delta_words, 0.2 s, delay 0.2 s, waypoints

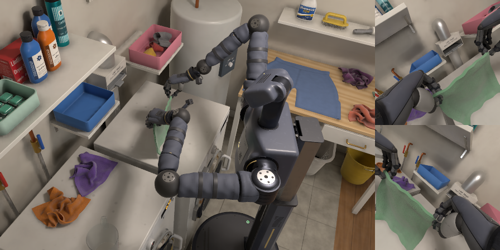R -18 1117 1310, -26 96 -12, -97 -26 4, 2, tips 15 40 122, 21 57 124, 4 58 124, -13 55 121, -28 57 109. L -77 1116 1109, -14 95 26, 83 26 -49, 3, tips 16 -40 122, 21 -57 125, 4 -59 124, -13 -54 122, -28 -56 109. Base. Camera 2224, 4 71 70, 100 -6 0

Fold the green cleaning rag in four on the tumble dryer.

R left 1 near 1 tipaway 0 close 2t501502500i500498499m500501500r500500500l500501500 L left 1 down 1 near 3 close 2t500498499i500502499m500499500r500499500l500499500 B500500500
